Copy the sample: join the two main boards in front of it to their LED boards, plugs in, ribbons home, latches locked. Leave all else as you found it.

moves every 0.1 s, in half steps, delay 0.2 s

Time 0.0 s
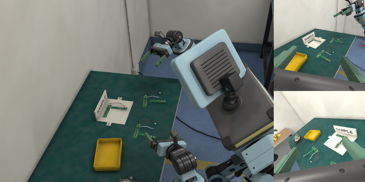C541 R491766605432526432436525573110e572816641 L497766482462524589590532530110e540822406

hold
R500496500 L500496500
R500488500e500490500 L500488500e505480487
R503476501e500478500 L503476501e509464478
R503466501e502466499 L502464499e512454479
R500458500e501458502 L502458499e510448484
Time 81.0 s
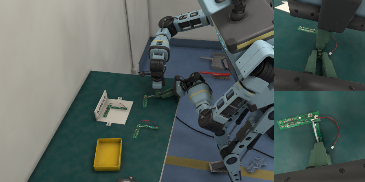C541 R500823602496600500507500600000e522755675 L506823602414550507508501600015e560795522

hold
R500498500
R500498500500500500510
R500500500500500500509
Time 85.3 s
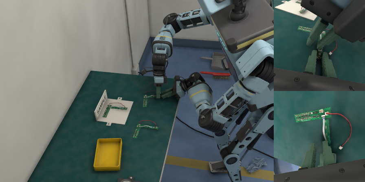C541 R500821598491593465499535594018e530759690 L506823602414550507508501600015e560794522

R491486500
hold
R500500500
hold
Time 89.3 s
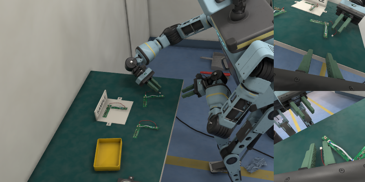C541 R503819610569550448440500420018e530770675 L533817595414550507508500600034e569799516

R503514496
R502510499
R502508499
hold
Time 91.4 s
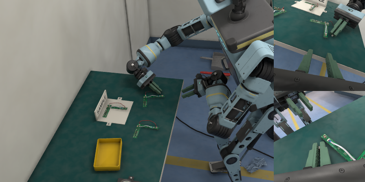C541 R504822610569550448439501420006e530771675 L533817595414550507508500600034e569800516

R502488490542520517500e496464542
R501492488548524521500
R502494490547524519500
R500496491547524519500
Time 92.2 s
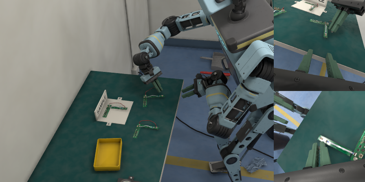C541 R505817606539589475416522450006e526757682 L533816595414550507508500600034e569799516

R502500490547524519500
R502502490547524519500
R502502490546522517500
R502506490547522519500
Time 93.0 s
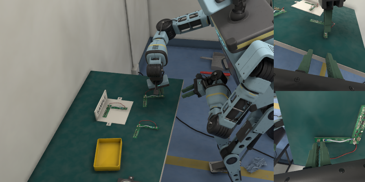C541 R506819602512594533401514497006e517751655 L533817595414550507508500600034e569799516

R500502496520508508500
R500500500509504505500 L500500500
hold
R500500500500500500500
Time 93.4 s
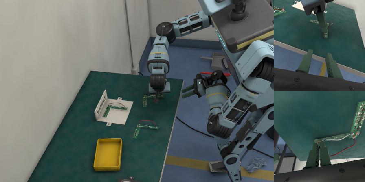C541 R506819600509586549400505509006e517748645 L533816595414550507508500600034e569799516

hold
hold
hold
hold
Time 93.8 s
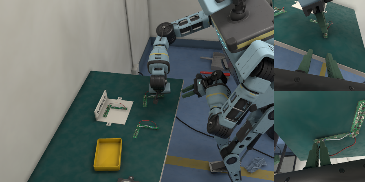C541 R506819600509586550401505509006e517748645 L533816595414550507508500600034e569799516

R503506501
R503510501497500499500
R503514501496500500500
R503512501496498500500
R503510501
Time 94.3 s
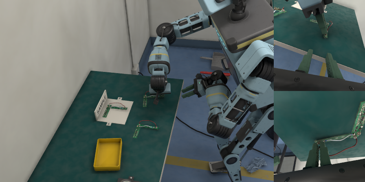C541 R506821601509587549401505509006e517749645 L533816595414550507508500600034e569799516

R500508500
R500508500
R500506500
hold
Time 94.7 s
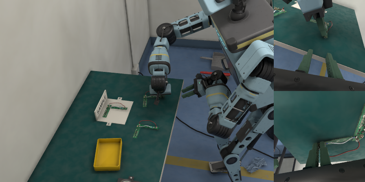C541 R506823601509588548400505508006e517750646 L533816595414550507508500600034e569799516

hold
R501502502500500500510
hold
hold
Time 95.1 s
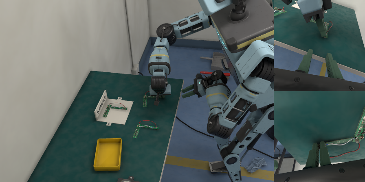C541 R506823601508588548400505508008e517750646 L533816595414550507508500600034e569799516

hold
hold
R499494498496500500500
R500488500489502501500e493484521
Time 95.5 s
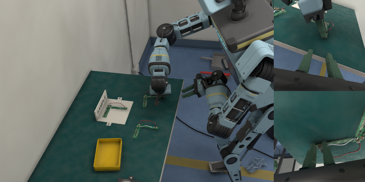C541 R507823601508588548400505508016e517750646 L533816595414550507508500600034e569799516

R497488504475502503500e494484552
R497494504462502503500e499492580
R495496504453504503500
R497498504453504503500
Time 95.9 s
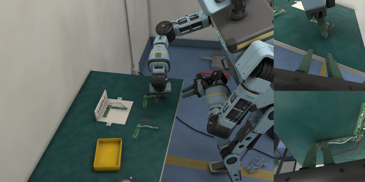C541 R506821601507595532400505508016e517747656 L533816595414550507508500600034e569799516

R496496502458502505500
R498498501466502503500
R498500501480502501500
hold
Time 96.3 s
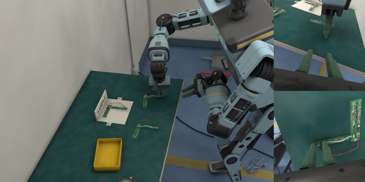C541 R506820601505600504400505508016e520749674 L533816595414550507508500600034e569799516

hold
R500500500500500500500
hold
hold
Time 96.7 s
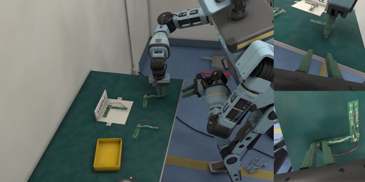C541 R505820601505600498401505509016e520749676 L533816595414550507508500600034e569799516

R498502501498500501500
R496502500
R496504500
R496504500
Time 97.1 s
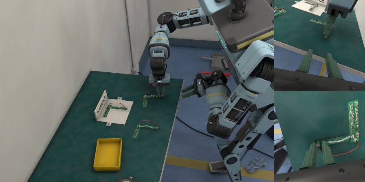C541 R505821602505600497400505509016e521749676 L533816595414550507508500600034e569799516

R498506501
R500506500
hold
hold
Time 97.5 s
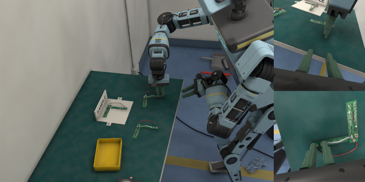C541 R504821602505600497400505509016e521750676 L533816595414550507508500600034e569799516

R500502500
hold
hold
hold
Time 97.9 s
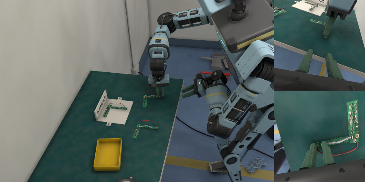C541 R504822602505600497400505509016e521750676 L533816595414550507508500600034e569799516

hold
R500502500
R500504500
hold
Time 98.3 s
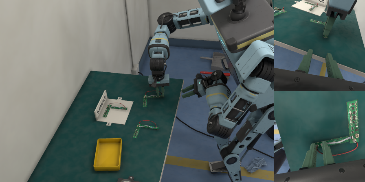C541 R504822602505600497400505509016e521750676 L533816595414550507508500600034e569799516

R502506499
hold
hold
hold
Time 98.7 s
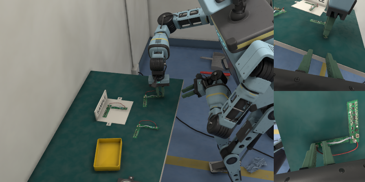C541 R505822602505600497400505509016e521750676 L533816595414550507508500600034e569799516

hold
R503508501
hold
hold
R502508499
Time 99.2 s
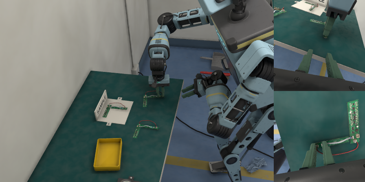C541 R505822602504600497400505509016e521750676 L533816595414550507508500600034e569799516

hold
hold
hold
hold
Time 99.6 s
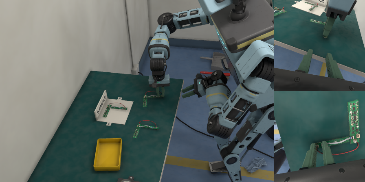C541 R505822602505600497400505509016e521750676 L533816595414550507508500600034e569799516

R503510501
hold
hold
R503512501
hold
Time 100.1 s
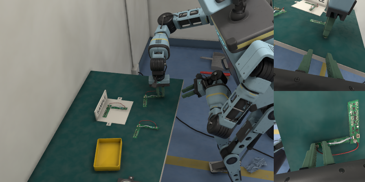C541 R505822602504600497400505509016e521750676 L533816595414550507508500600034e569799516

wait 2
R502506499
R502500499
R502496499
R502492499
R503492501
R503490501
